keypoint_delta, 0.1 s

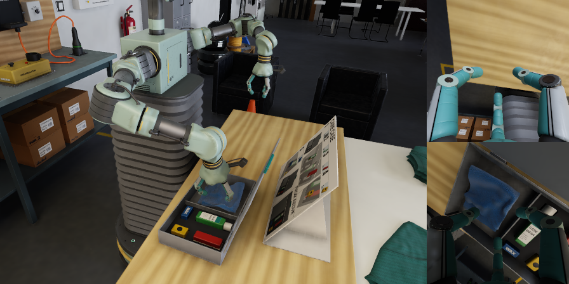R 42 642 779, 15 94 32, -32 35 -88, 73, tips 0 -44 147, 38 22 147, -39 22 147. L 248 536 1392, 0 100 0, 38 0 -93, 60, tips 0 38 147, 33 -19 146, -33 -19 146. Base. Camera 737, 2 51 86, 100 -4 0

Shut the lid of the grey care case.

R515429492518512470501497482t500500500i500500500m500500500 L500500500502500496499500505i500500500m500500500 B500500500
